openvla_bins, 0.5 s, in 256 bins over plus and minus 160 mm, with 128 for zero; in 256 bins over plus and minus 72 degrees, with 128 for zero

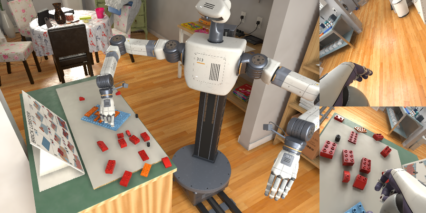R -246 84 1293, 4 78 62, 12 61 -78, 27, tips 16 18 107, 16 76 107, 7 43 74, -10 40 66, -22 39 60. L 422 283 905, 1 81 59, 58 -48 66, 96, tips 15 12 123, 21 -106 124, 4 -106 125, -13 -107 122, -28 -104 102. Base. Camera 888, -1 -81 -58

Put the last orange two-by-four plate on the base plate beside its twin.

185 179 50 133 86 94 71 128 128 128 128 128 128 128 128 128 128 128 128 128 128 128 128 128 128 128 128 128 255 128 128 128 128 128 128 128 128 128 128 128 128 128 128 128 128 128 128
